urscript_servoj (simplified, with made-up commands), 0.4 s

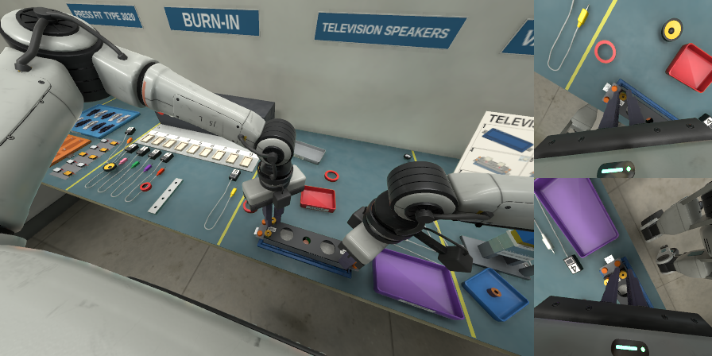R joints 98 36 -105 125 -91 77 -143, 338 -115 58, 0 0 -100, -78 62 0, 17. L joints 107 25 -116 113 -83 68 126, 384 84 59, 0 0 -100, 68 -73 0, 17. Torso joints 329. Base. Camera 145 24 497, 64 21 -74, 31 -95 0
right: servoj([1.7017, 0.6311, -1.8404, 2.1844, -1.5941, 1.3496, -2.4988])
right: rq_move(222)
left: servoj([1.8659, 0.4435, -2.0173, 1.9747, -1.4422, 1.1815, 2.1932])
left: rq_move(222)
set_torso([0.329])
set_base([0.000, 0.000, 0.0000])

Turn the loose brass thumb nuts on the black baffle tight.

right: servoj([1.6870, 0.6338, -1.8250, 2.1867, -1.6032, 1.3627, -1.8753])
right: rq_move(229)
left: servoj([1.8460, 0.4526, -1.9987, 1.9751, -1.4569, 1.1958, 1.6191])
left: rq_move(229)
set_base([0.000, 0.000, -0.0002])
